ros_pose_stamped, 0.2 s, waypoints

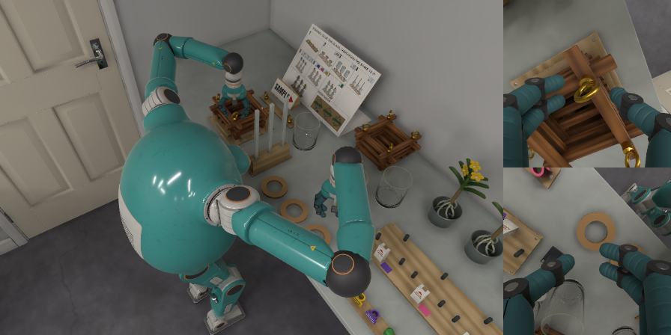R 305 -313 206, -1 -1 -100, -70 71 0, 25, tips 0 -22 146, 12 21 147, -12 20 146. L 313 265 138, 0 0 -100, -85 52 0, 47, tips 0 33 146, 12 -31 146, -12 -31 147. Base. Camera -232 -705 1178, 34 53 -78, 85 -53 1
right_pose: {position: {x: 0.3051, y: -0.3127, z: 0.2059}, orientation: {x: 0.379, y: -0.925, z: 0.003, w: 0.005}}
right_gripper: {position: 0.0255}
right_thumb: {thumb_x: 0.0000, thumb_y: -0.0219, thumb_z: 0.1457}
right_index: {index_x: 0.0115, index_y: 0.0210, index_z: 0.1467}
right_middle: {middle_x: -0.0115, middle_y: 0.0204, middle_z: 0.1462}
left_pose: {position: {x: 0.3131, y: 0.2655, z: 0.1378}, orientation: {x: 0.487, y: -0.873, z: 0.000, w: 0.002}}
left_gripper: {position: 0.0466}
left_thumb: {thumb_x: 0.0000, thumb_y: 0.0325, thumb_z: 0.1457}
left_index: {index_x: 0.0115, index_y: -0.0311, index_z: 0.1463}
left_middle: {middle_x: -0.0115, middle_y: -0.0312, middle_z: 0.1466}
base: {forward: 0.0000, left: 0.0000, turn_left: 0.000}

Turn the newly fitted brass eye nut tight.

right_pose: {position: {x: 0.3050, y: -0.3127, z: 0.2060}, orientation: {x: 0.379, y: -0.925, z: 0.003, w: 0.005}}
right_gripper: {position: 0.0252}
right_thumb: {thumb_x: 0.0000, thumb_y: -0.0213, thumb_z: 0.1457}
right_index: {index_x: 0.0115, index_y: 0.0205, index_z: 0.1466}
right_middle: {middle_x: -0.0115, middle_y: 0.0205, middle_z: 0.1462}
left_pose: {position: {x: 0.3116, y: 0.2673, z: 0.1378}, orientation: {x: 0.678, y: -0.735, z: -0.004, w: 0.001}}
left_thumb: {thumb_x: 0.0000, thumb_y: 0.0325, thumb_z: 0.1458}
left_index: {index_x: 0.0115, index_y: -0.0314, index_z: 0.1463}
left_middle: {middle_x: -0.0115, middle_y: -0.0315, middle_z: 0.1466}
